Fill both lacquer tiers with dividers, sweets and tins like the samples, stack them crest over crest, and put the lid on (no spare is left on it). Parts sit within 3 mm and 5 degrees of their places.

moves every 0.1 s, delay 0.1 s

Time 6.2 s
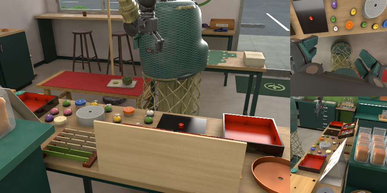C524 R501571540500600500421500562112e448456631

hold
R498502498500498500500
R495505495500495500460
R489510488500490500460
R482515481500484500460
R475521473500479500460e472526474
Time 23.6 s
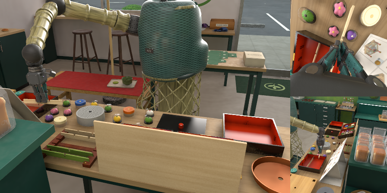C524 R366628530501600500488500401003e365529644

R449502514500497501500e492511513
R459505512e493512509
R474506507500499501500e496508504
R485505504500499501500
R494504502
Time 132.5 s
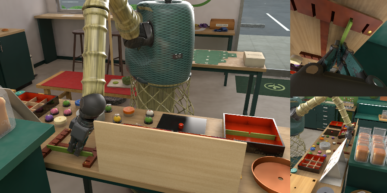C524 R430645448459591512472500404003e458492507

Re468506506
R500500500e467507506
Re467509506
Re467510506
R501500501e467511507
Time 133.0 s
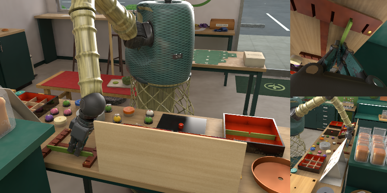C524 R430645448459591512472500404003e440495511

Re466513507
Re466515507
Re467517507
Re468519507
Re468520508
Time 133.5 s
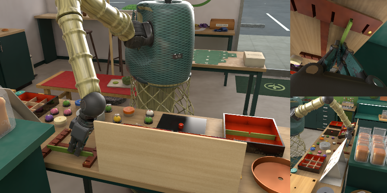C524 R430645448459591512472500404003e422502515

R500501500e469522508
Re470523508
R501501501e472524507
Re473525507
Re475526507
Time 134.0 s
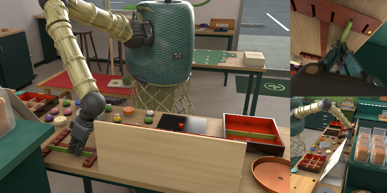C524 R430645448459591512472500404003e406514519

Re476527507
Re477528507
Re479528507
R501501500e481528507
R501498500e488517505
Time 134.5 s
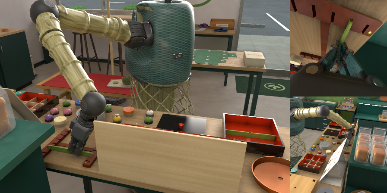C524 R430645448459591512472500404003e393528523

R500490500e496501504
R501478500
R502464501500501499500
R503455501499504498500e489491516
R503454501499507496500
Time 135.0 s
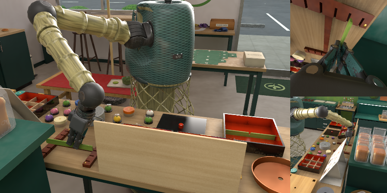C524 R430634448461591512471500404003e389529528

R508459504498509493500
R518466508497511492500
R531474515496513491500e490501512
R544483521496513491500e493502508
R552490525496513491500e497500504
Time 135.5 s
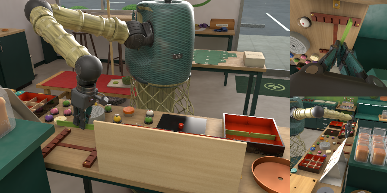C524 R440616453476596512453499412003e382527536

R557494528495513491500e500498502
R560495529494513491500e502496500
R561495529494513491500e504494498
R561495529494513491500e506492496
R561496529493513491500e510489494
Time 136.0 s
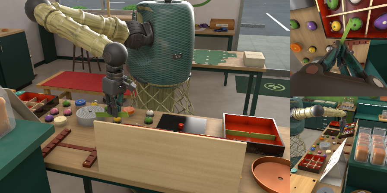C524 R470612468493600505433499425003e383525537

R561496529493513492500e513485492
R560495529493513492500e519482489
R561495529492513493500e525477486
R561496528491513493500e531473484
R562496526491513493500e539469481
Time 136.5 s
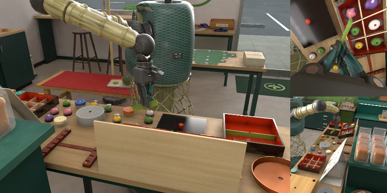C524 R505610484506599488416499446003e396512530

R562495524491513493500e547466480
R563495522491513494500e558464478
R564496519491512495500e568464478
R565496517491512496500e575466478
R564496515491512496500e579470482
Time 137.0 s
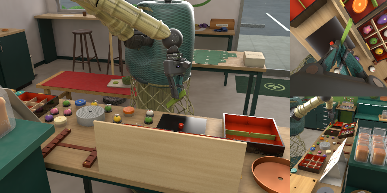C524 R535607494509596472406499466003e421496521

R563496513490512496500e582473486
R562496513490512497500e586477491
R563495513490512498500e588480496
R563496513490512498500e589484502
R562495512490512498500e588487508
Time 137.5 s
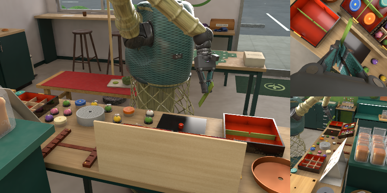C524 R568605501505588454401499489003e466482514

R561495512490511499500e586492512
R561496513490511500500e585496517
R562496513490512500500e584500523
R561496513490512500500e580504526
R552499511490511501500e571508525
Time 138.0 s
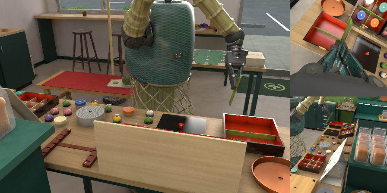C524 R601602508492579439401499512003e513478522

R541503509491510501500e557517514
R527506506494507501500e537518505
R515506502497504500500
R506503501
R501501501499500500500
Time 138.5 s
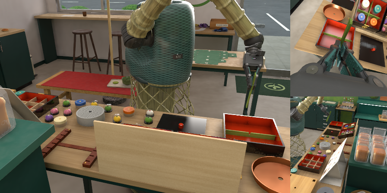C524 R617604511482571432403500526003e539485529

R500500500
hold
hold
R500500500
hold
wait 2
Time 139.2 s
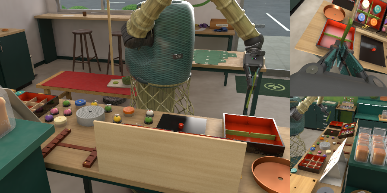C524 R618605511482571432403500525003e540485530

hold
R499500500
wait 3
R499499495496500501500
R497499488491500502500
R495500480484500504500e523500518
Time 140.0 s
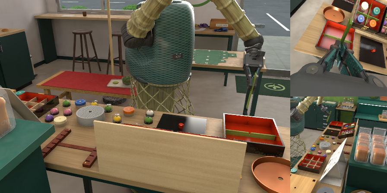C524 R617605509481566427403500526003e542484532

R493501476479500506500e526508513
R494503479481500505500e520517499
R497506486486500503500e512523488
R499511495493500502500e505525480
R500515502e501526477
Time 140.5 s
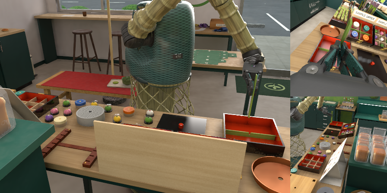C524 R615607500477543413403500526003e550490532

R501514503499500500500e499523479
R500511501e499518485
R499508500e500511492
R500505501e501505497
R500503501
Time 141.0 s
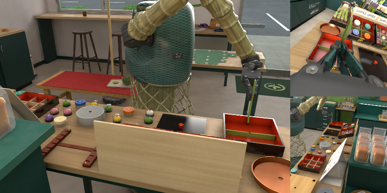C524 R615613500477542412403500526003e550501523

hold
hold
hold
R500502500
R500505500
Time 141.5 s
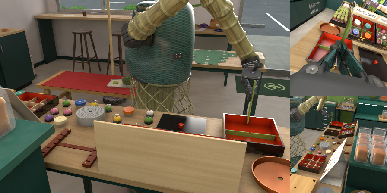C524 R615613501477542412403500526003e551501523

R500509500
R500510501
R500508501
R500505500500500500538
R500502500
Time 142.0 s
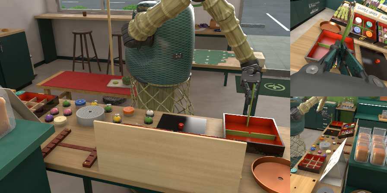C524 R615617501477542412403500526003e553504523

hold
hold
hold
hold
R500499500501500500500
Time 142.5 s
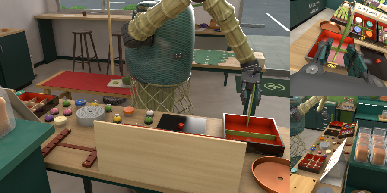C524 R615618501477542412403500526044e553504523

R499496498504500499500
R499492495509500498500e476494485
R497486491517500495500e456492474
R496483489525500493500e438493466
R497485491532500492500e429502461
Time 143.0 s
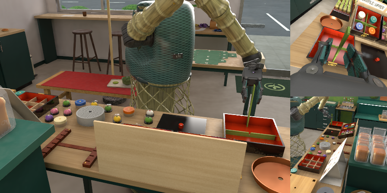C524 R614613498479559422403500526044e543502517

R498489494536500491500e428515459
R500495497537500490500e433528459
R501499500537500490500e441538462
R501501502534500491500
R501501502530500492500e462541475
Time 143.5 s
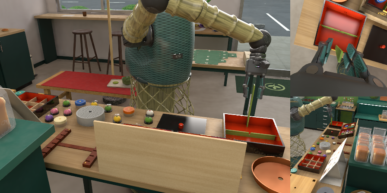C524 R614609496493596474403499525044e508511497

R501500502521500494500
R500501501513500496500
R501500501506500498500
hold
R500500501501500500500
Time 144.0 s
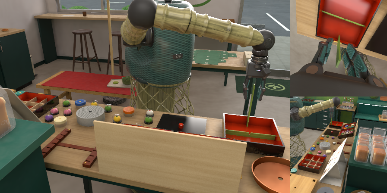C524 R614609497501600501403500525044e497525489

hold
hold
hold
hold
hold
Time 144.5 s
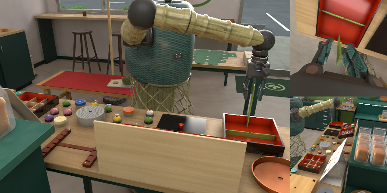C524 R614609497501600502403500525044e496525489

hold
hold
hold
hold
hold
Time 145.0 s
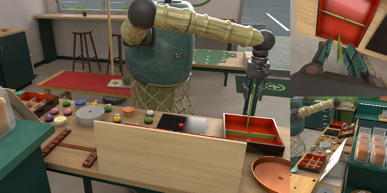C524 R614609497500600502403500525044e496525489

hold
R501500500505500499500
R501500501512500497500e490521492
R500500501523501494500
R500501502531501492500e478555484
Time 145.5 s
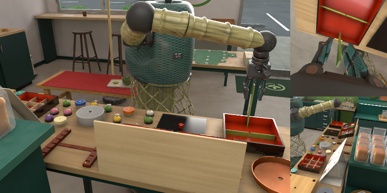C524 R614609498503599514403500525044e495529488

R500501499536500490500
R500502496538500490500e484567489
R499503491538500490500e490568493
R498504489538500490500e495568497
R499503490535501491500e501562500
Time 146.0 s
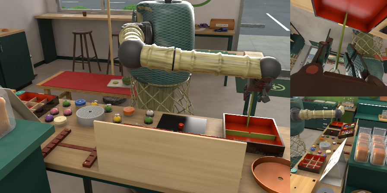C524 R613610495518567572403500525044e486560481

R500501494531501492500e502555503
R501499499522500494500
R501500501514500496460
R500499502507500498460
R500500501503500499462
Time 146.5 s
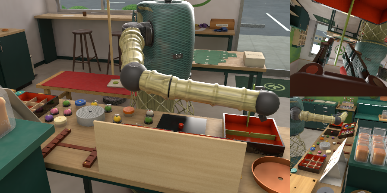C524 R613610493524530592403500526015e487585482

hold
hold
hold
R500499500
R500493500
R500484500
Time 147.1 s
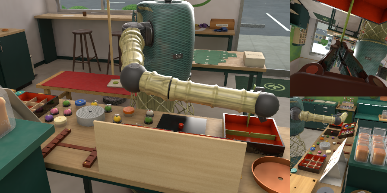C524 R613610492524529593403500525003e487585482

R501472501498500501500e500485498
R500463500496499501500e499477498
R499464499489498503500e500466498
R499471499482497504500
R499486500474495506500
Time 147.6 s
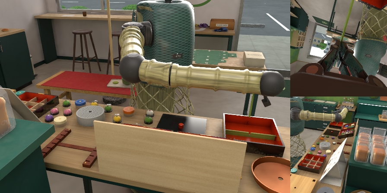C524 R612594492522540589403500524003e486575481

R497503499467493507500e506448502
R496519497463493507500
R495532496462493506500e502459505
R495538496462493505500e502465505
R495540496463494504500e502467506
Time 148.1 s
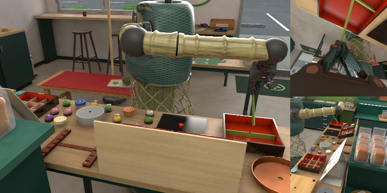C524 R611602491506586550401500512003e489550482

R495539496462494503500e504466507
R495539496463493502500e508468508
R496535496466493501500e513472508
R497532498471495500500e515480507
R498524499480497500500e513490504
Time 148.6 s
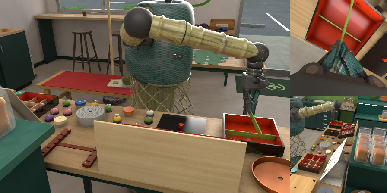C524 R608623489500599487400500500003e493533486

R499516500488498500500
R499508500495499500500
R500504500
R500501500500500500500
hold
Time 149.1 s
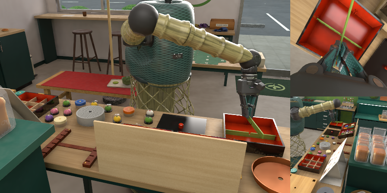C524 R608629488501596471400500498003e497530487

hold
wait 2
R500502502
R500504503
R500509503
R501513502499502500500
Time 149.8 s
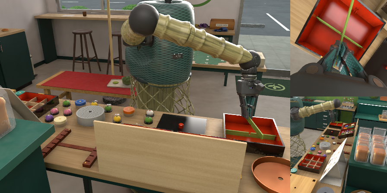C524 R608630489501596471400500498003e497531487

R503512501499506500500e509509499
R506508500500511500500
R508505499500516500500
R509502499500517500500
R507501500500513500500
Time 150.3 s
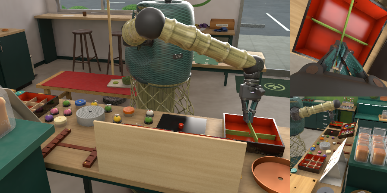C524 R610635489495596471401500516003e503534487

R504502500500507500500e506505500
R501507500
R500512500
R500515501
R500515501
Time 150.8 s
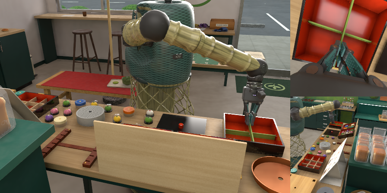C524 R612639489492596472403500526003e507536488

R500511501
R500507500e500507498
hold
R500501500
hold
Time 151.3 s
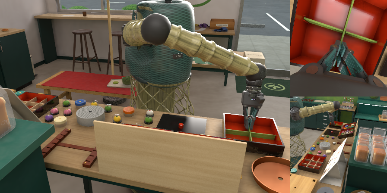C524 R612643489492596472403500526003e508539487

hold
R500500500500500500512
hold
hold
hold
R500495501
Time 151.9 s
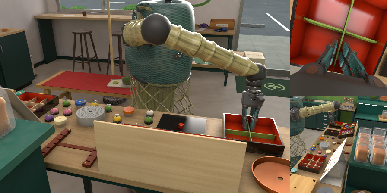C524 R612643489492596472403500526018e508539487

R500488501
R498479500
R494470500e488484502
R485468501e478482501
R473475502501500500500e468485499
